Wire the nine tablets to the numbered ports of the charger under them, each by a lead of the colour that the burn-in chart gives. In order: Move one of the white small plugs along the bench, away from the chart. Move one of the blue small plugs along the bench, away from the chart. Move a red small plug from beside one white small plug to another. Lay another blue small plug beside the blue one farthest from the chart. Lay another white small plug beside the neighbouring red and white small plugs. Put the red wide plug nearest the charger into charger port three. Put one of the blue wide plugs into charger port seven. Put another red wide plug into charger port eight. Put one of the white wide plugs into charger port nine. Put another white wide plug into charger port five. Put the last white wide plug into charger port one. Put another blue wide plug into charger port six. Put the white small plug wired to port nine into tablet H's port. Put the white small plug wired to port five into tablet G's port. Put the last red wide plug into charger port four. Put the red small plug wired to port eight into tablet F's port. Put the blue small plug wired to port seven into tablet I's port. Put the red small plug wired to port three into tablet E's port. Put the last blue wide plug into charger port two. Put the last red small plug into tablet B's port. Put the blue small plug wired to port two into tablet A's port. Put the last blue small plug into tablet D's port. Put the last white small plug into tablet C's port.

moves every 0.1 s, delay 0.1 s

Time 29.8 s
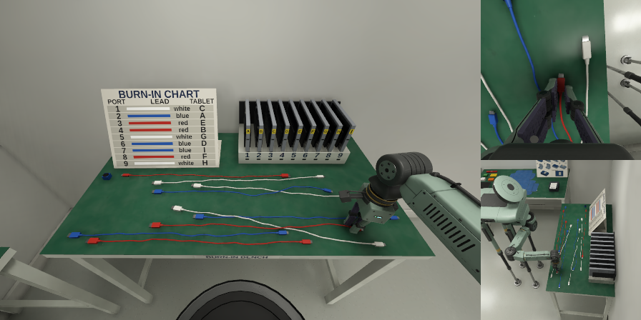C543 R584632325500600500476500403011e587570235 E500543

R514475526500490500500e503491528
R521486537499487500500e504495538
R522500539500486500500e503501538
R517512531501488500500
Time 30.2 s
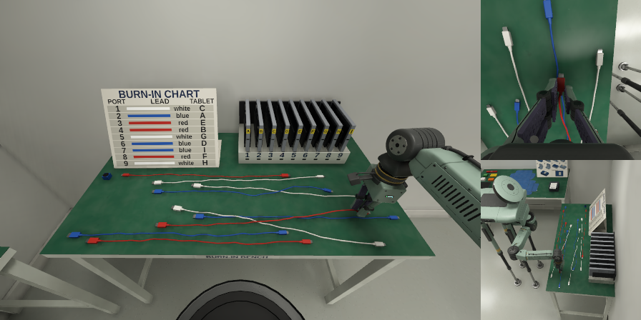C543 R590623335499600499488499401011e588566245 E500543

R511521518501493499500
R506523509500496499500
R502519504
R500512501
